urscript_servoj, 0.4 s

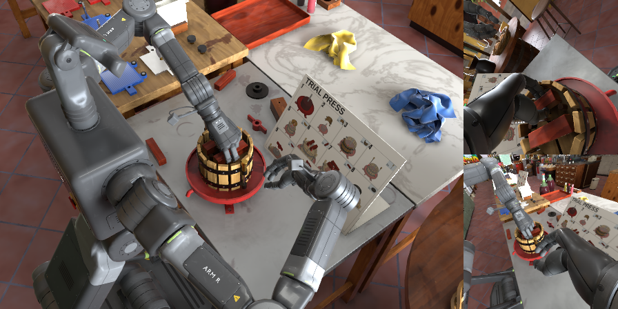R joints 37 78 -26 111 131 -75 -4, 320 -254 301, -48 47 -74, 71 71 0, 13, tips 15 33 124, 24 61 125, 6 61 126, -10 40 66, -21 39 60. L joints 96 29 -107 121 70 -40 8, 342 -31 165, 18 2 -98, -1 100 2, 23, tips 15 -27 124, 24 -65 125, 7 -65 125, -11 -43 56, -22 -42 51. Torso joints 340. Base. Camera -122 -719 1185, 36 51 -78, 81 -58 0
servoj([0.6411, 1.3589, -0.4543, 1.9410, 2.2799, -1.3109, -0.0721]) # right
rq_move(220) # right
set_thumb([0.015, 0.033, 0.124]) # right
set_index([0.024, 0.061, 0.125]) # right
set_middle([0.006, 0.061, 0.126]) # right
set_ring([-0.010, 0.040, 0.066]) # right
set_little([-0.021, 0.039, 0.060]) # right
servoj([1.6729, 0.5012, -1.8712, 2.1126, 1.2259, -0.6989, 0.1437]) # left
rq_move(193) # left
set_thumb([0.015, -0.027, 0.124]) # left
set_index([0.024, -0.065, 0.125]) # left
set_middle([0.007, -0.065, 0.125]) # left
set_ring([-0.011, -0.043, 0.056]) # left
set_little([-0.022, -0.042, 0.051]) # left
set_torso([0.340])
set_base([0.000, 0.000, 0.0000])

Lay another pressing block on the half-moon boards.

set_thumb([0.015, 0.032, 0.124]) # right
set_index([0.024, 0.061, 0.126]) # right
set_middle([0.006, 0.060, 0.125]) # right
servoj([1.6700, 0.5021, -1.8748, 2.1118, 1.2294, -0.6938, 0.1308]) # left
rq_move(232) # left
set_thumb([0.015, -0.031, 0.123]) # left
set_index([0.024, -0.063, 0.124]) # left
set_middle([0.007, -0.063, 0.124]) # left
set_little([-0.021, -0.041, 0.052]) # left
